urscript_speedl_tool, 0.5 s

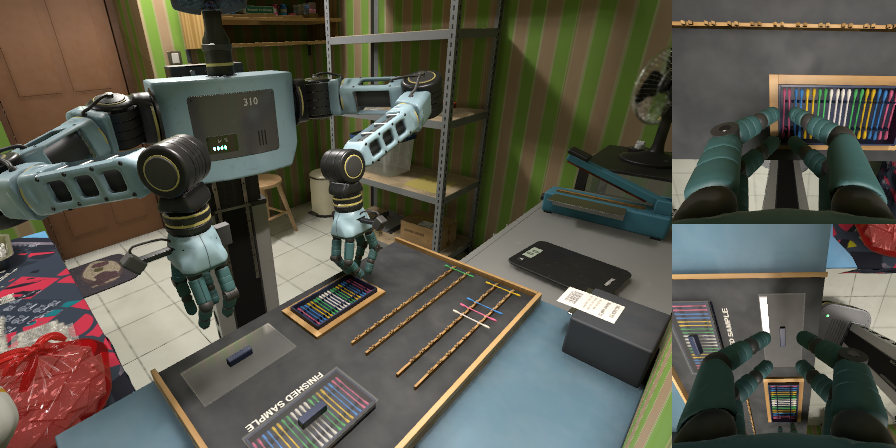R -206 347 455, 0 100 0, -68 0 73, 26, tips 19 -21 131, 19 21 131, -19 21 131, -19 -21 131. L 29 429 682, 11 99 -12, -72 0 -69, 8, tips 19 12 131, 19 -12 131, -19 -13 131, -19 13 131. Base. Camera 492, -2 43 90, 100 4 0

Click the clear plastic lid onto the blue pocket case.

speedl(in_tool([0.000, 0.000, 0.000, 0.00, 0.00, 0.00]), a=5) # right
rq_move(195) # right
set_thumb([0.000, 0.000, 0.000]) # right
set_index([0.000, 0.000, 0.000]) # right
set_middle([0.000, 0.000, 0.000]) # right
set_ring([0.000, 0.000, 0.000]) # right
speedl(in_tool([0.008, -0.001, -0.051, 0.00, 0.00, 0.00]), a=5) # left
rq_move(236) # left
set_thumb([0.000, 0.000, 0.000]) # left
set_index([0.000, 0.000, 0.000]) # left
set_middle([0.000, 0.000, 0.000]) # left
set_ring([0.000, 0.000, 0.000]) # left
set_base([0.000, 0.000, 0.000])
